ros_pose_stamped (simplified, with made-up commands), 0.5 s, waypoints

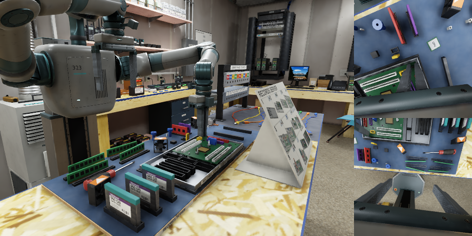R 361 -29 255, 0 0 -100, 0 -100 0, 128. L 540 254 44, 0 0 -100, 14 99 0, 11. Camera 993 -475 325, -61 75 -24, 78 63 0
right_pose: {position: {x: 0.3610, y: -0.0288, z: 0.2552}, orientation: {x: 1.000, y: 0.000, z: -0.001, w: 0.001}}
right_gripper: {position: 0.1280}
left_pose: {position: {x: 0.5397, y: 0.2541, z: 0.0441}, orientation: {x: 0.073, y: 0.997, z: 0.001, w: 0.000}}
left_gripper: {position: 0.0110}

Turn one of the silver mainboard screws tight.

right_pose: {position: {x: 0.3609, y: -0.0287, z: 0.2549}, orientation: {x: 1.000, y: 0.000, z: -0.001, w: 0.001}}
left_pose: {position: {x: 0.5394, y: 0.2541, z: 0.0431}, orientation: {x: -0.522, y: 0.853, z: 0.001, w: 0.000}}
